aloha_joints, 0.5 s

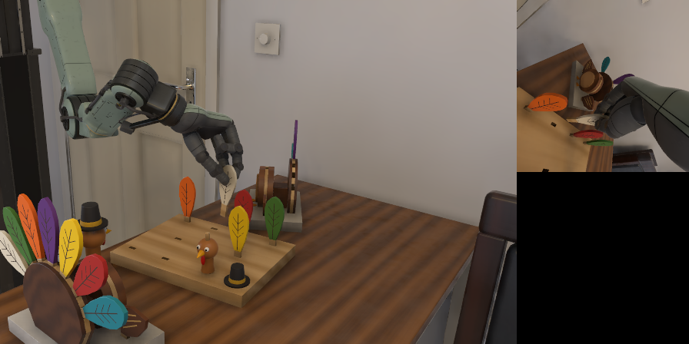R joints 41 29 89 52 -99 -100, 639 -258 148, 51 -8 -85, 37 92 13, 1, tips 19 45 149, 32 64 150, 8 66 149, -13 50 68. Torso joints 635. Camera 925 -1183 477, -22 92 -32, 97 24 4
[0.719, 0.498, 1.562, 0.913, -1.721, -1.752, 0.00, 0.019, 0.045, 0.149, 0.032, 0.064, 0.150, 0.008, 0.066, 0.149, -0.013, 0.050, 0.068, 0.635]

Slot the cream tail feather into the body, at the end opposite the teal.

[0.664, 0.613, 1.405, 0.867, -1.655, -1.380, 0.00, 0.021, 0.065, 0.142, 0.029, 0.054, 0.147, 0.007, 0.058, 0.146, -0.014, 0.051, 0.067, 0.635]
